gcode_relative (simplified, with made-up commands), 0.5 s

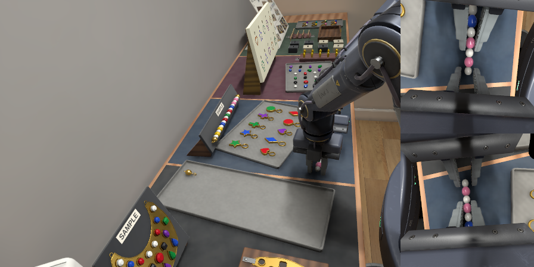R 350 -47 856, -2 57 -82, 100 4 0, 15. L 348 12 855, 1 -17 -99, -100 -4 0, 23. Base. Camera 205 719 1440, 49 -69 -53, -85 -50 -14

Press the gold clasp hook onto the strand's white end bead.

T1 G91 G1 X0.0 Y0.0 Z0.0 A0.0 B0.0 C0.0 S0.0
T2 G91 G1 X6.6 Y13.7 Z30.2 A0.1 B0.0 C2.0 S23.4
